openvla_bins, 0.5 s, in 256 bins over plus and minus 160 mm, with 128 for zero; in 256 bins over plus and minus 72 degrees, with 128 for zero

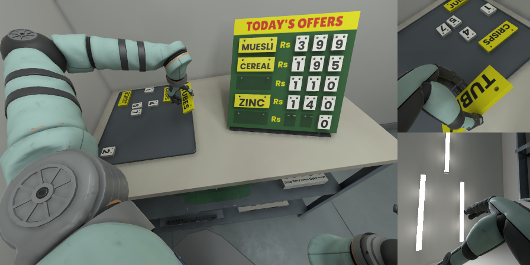R 239 84 117, -34 -85 -39, 68 6 -73, 81, tips 13 -10 103, 18 89 104, 3 90 105. L -52 -141 618, 54 24 81, 83 -33 -46, 43, tips 12 -11 104, 18 -66 105, 3 -67 105. Base. Head 39 42. Camera 482, -10 -65 -75

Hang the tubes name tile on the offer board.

128 128 128 128 128 128 255 128 128 128 128 128 128 128 128 128 205 162 81 123 110 75 89 128 128 128 128 128 128 128 128 128 128 128 128 128 128
